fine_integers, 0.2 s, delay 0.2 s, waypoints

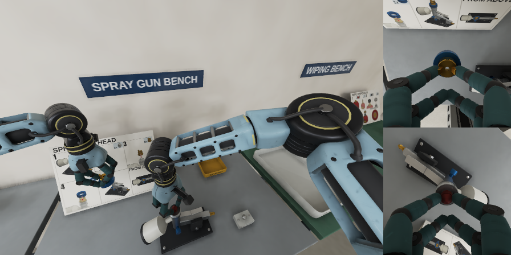R 375 50 186, 0 -1 -100, -76 65 -1, 13, tips 19 -15 131, 19 14 131, -19 6 130, -19 -6 130. L 428 267 260, 0 0 -100, 25 -97 0, 18, tips 19 17 130, 19 -17 130, -19 -4 125, -19 5 125. Base. Camera 143 -4 633, 84 -6 -54, -7 -100 0
37456,5037,18649,-13091,28541,-104,1328,1904,-1521,13067,1857,1427,13065,-1857,598,13015,-1857,-595,13014,42791,26681,26035,31124,4031,-44,1821,1883,1703,12980,1857,-1738,13041,-1857,-449,12533,-1857,488,12538,0,0,0

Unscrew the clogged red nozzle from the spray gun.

36580,5358,18661,-19727,24412,13,0,1889,1698,11115,1857,-3073,9365,-1857,-3502,9215,-1857,3505,9214,42773,26674,26079,31148,4061,-34,311,1876,-1312,11373,1857,2850,9245,-1857,2509,10211,-1857,-2511,10124,61,11,2
